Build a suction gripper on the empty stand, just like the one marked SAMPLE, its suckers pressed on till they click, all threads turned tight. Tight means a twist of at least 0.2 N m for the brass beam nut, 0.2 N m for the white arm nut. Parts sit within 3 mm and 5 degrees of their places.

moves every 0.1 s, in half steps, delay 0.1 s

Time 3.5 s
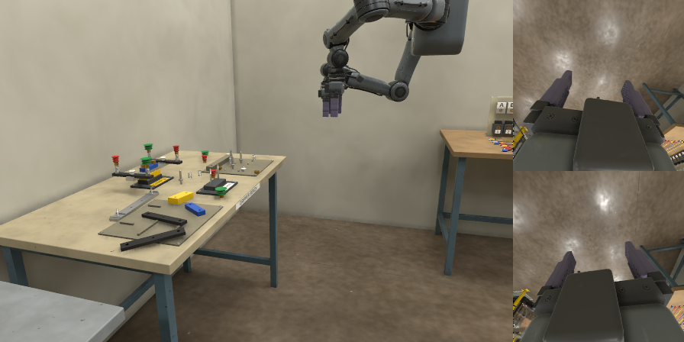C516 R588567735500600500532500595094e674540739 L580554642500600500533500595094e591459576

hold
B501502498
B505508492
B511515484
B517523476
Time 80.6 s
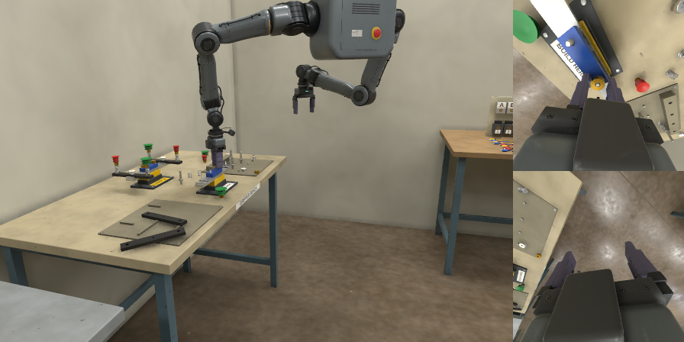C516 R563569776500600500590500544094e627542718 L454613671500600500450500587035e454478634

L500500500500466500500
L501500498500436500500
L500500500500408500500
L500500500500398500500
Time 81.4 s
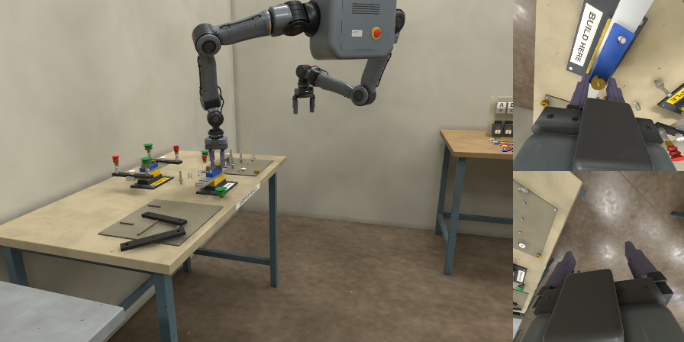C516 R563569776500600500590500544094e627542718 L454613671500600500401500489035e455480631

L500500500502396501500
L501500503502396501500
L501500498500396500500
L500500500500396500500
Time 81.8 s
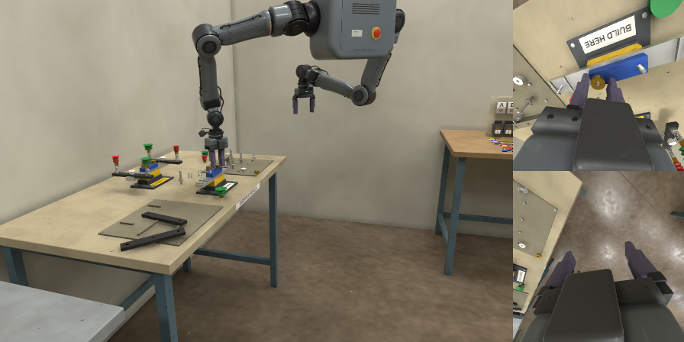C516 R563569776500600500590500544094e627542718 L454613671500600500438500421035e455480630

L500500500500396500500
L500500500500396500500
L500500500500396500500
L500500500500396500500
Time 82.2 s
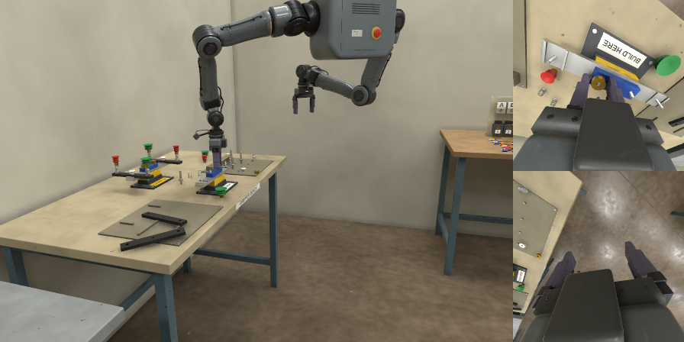C516 R563569776500600500590500544094e627542718 L454613671500600500513500401035e456481629

L500500500500396500500e500500500
L500500500500396500500
L499500502500396500500
L501500498500396500500
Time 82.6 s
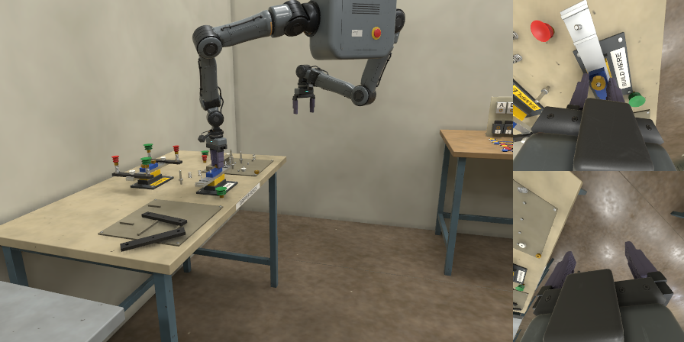C516 R563569776500600500590500544094e627542718 L454613671500600500580500440035e456482629

L500500500502396501500
L500500500500396500500
L500500500501398498500
L500500500500396500500e500498500
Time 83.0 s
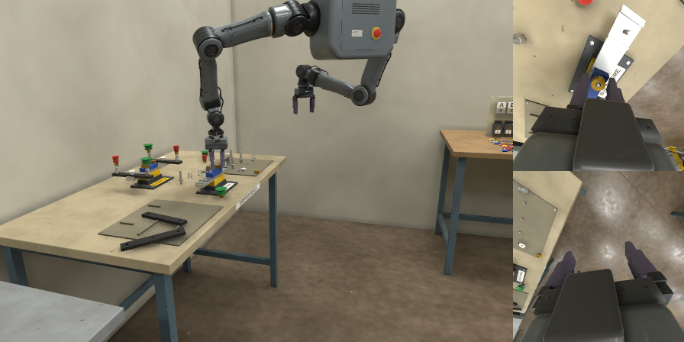C516 R563569776500600500590500544094e627542718 L454613671500600500599500514035e456482627

L500500500500396500500
L499500502502396501500
L501502498500400500500
L500500500500422500500
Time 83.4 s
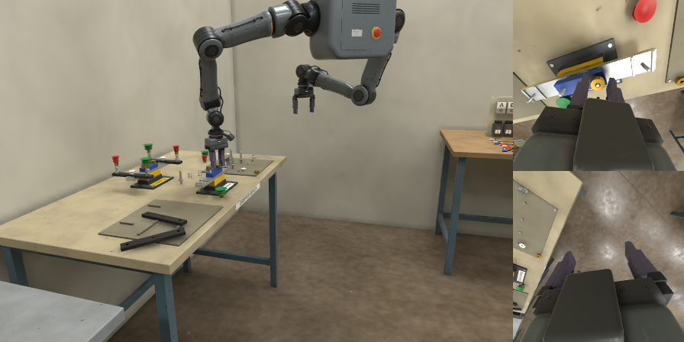C516 R563569776500600500590500544094e627542718 L454613671500600500559500580035e457483627

L499498502500450500500
L500500500500474500500
hold
L500500500
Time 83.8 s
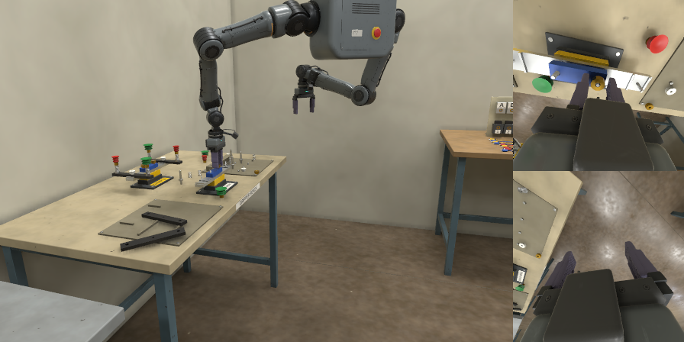C516 R563569776500600500590500544094e627542718 L454613671500600500530500595035e457483627

hold
L500500500500500500475
hold
hold
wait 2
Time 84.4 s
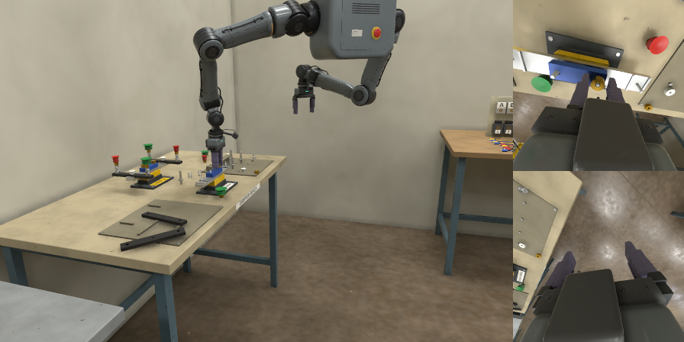C516 R563569776500600500590500544094e627542718 L454613671500600500530500595026e457483626

hold
L500500500500504500500
L500500500500516500500
L500500500500534500500
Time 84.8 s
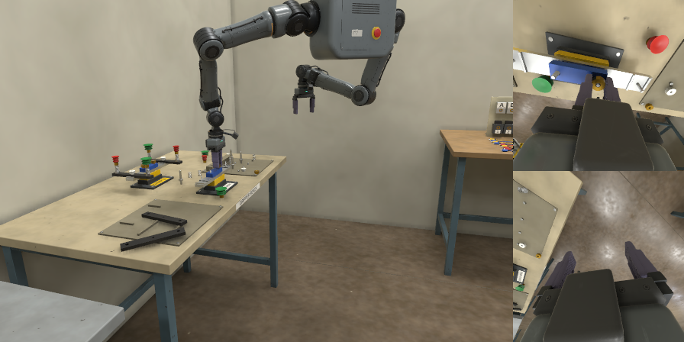C516 R563569776500600500590500544094e627542718 L454613671500600500535500594024e457483626

L500502500500566500500
L500502500500594500500
L500502500500606500500e495494511
L500500500500608500500
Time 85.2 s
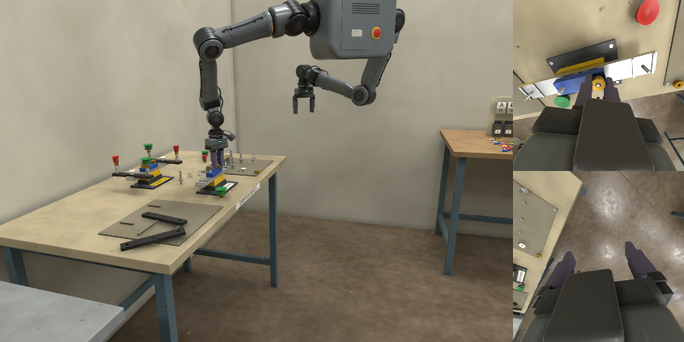C516 R563569776500600500590500544094e627542718 L454613671500600500584500555024e456482627

L500500500500608500500
L500500500500608500500
L500500500500608500500
L500500500500608500500
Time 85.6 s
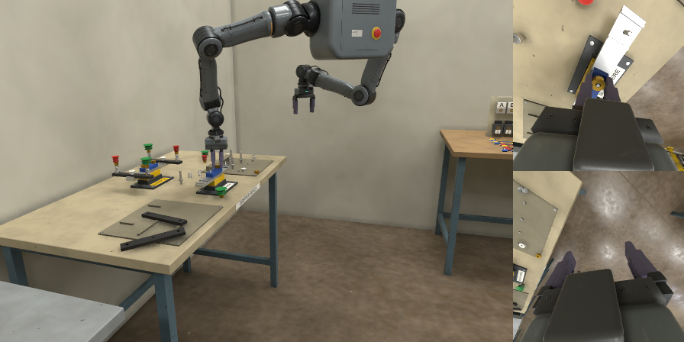C516 R563569776500600500590500544094e627542718 L454613671500600500597500476024e456482628

L498500499499608502500
L498500499499608502500
L498500499500608500500
L498500499500608500500e496494509
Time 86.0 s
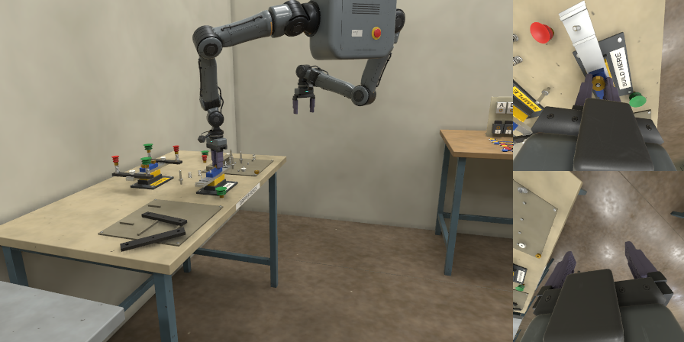C516 R563569776500600500590500544094e627542718 L454613671500600500548500412024e456481629

L498500499499608502500
L497500501499608502500
L499500502499608502500
L499500502500606500500
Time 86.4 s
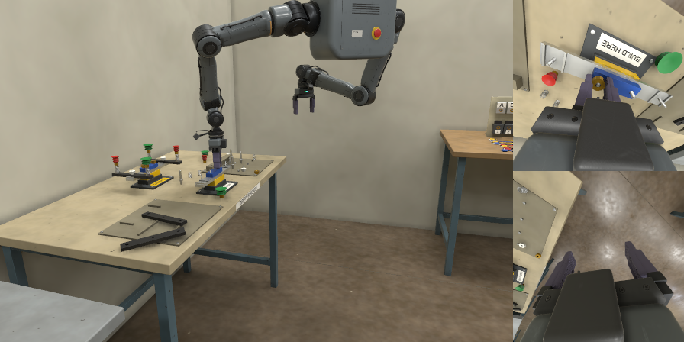C516 R563569776500600500590500544094e627542718 L454613671500600500469500405024e455480630

L499500502500608500500
L499500502500608500500
L499500502500608500500e497494508
L499500502500604500500
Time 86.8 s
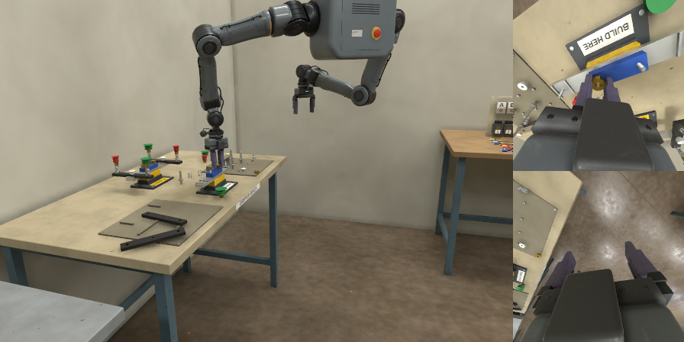C516 R563569776500600500590500544094e627542718 L454613671500600500409500458024e455480631

L499500502500588500500
L499500502500572500500
L499500502500566500500
L499500502500564500500
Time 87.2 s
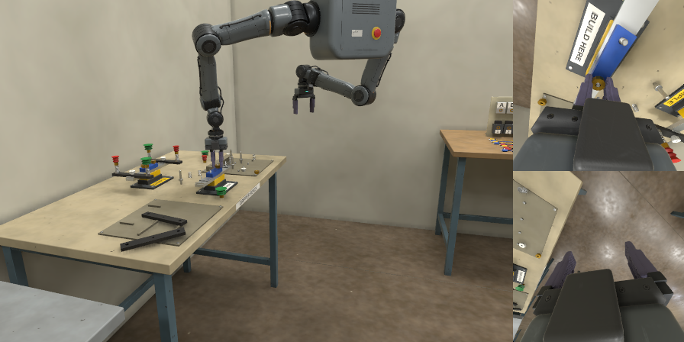C516 R563569776500600500590500544094e627542718 L454613671500600500401500517024e454479632

L499500502500564500500
L500500500502564501500e497494508
L500500500502564501500
L500500500500562500500
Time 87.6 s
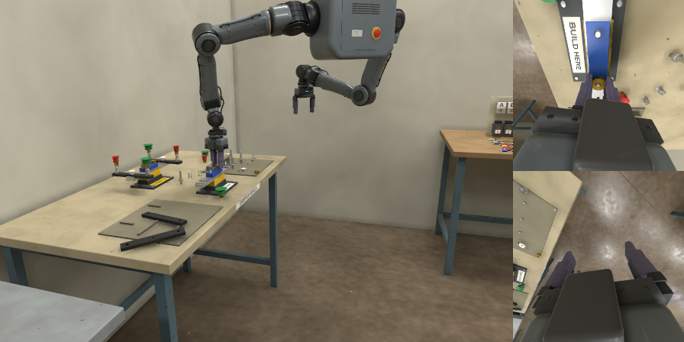C516 R563569776500600500590500544094e627542718 L454613671500600500420500560024e454478633

L500500500500494500500
hold
hold
hold
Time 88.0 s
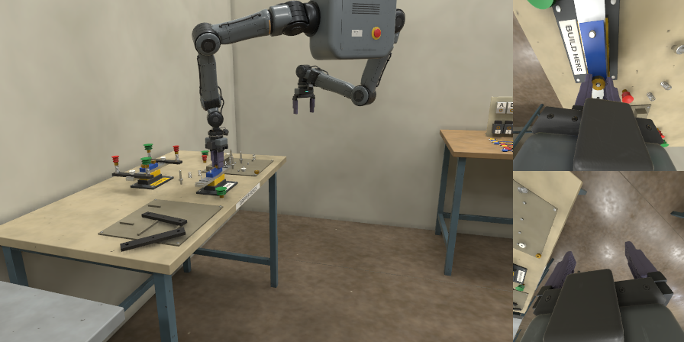C516 R563569776500600500590500544094e627542718 L454613671500600500418500558024e454478633

hold
L500500500500516500500
L500500500500532500500
L500500500500538500500
L500500500500540500500
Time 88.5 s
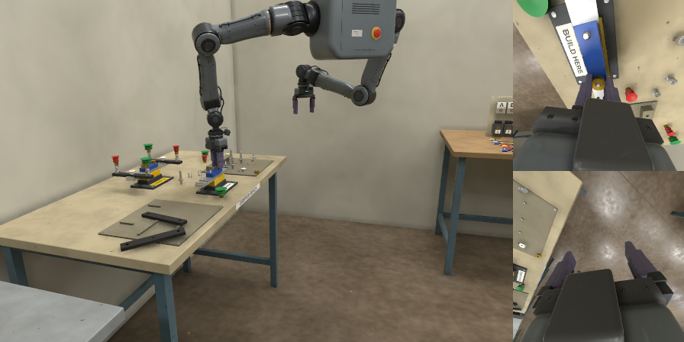C516 R563569776500600500590500544094e627542718 L454613671500600500429500571025e454478633

L500500500500540500500
L500500500500538500500
L500500500500524500500
L500500500500508500512
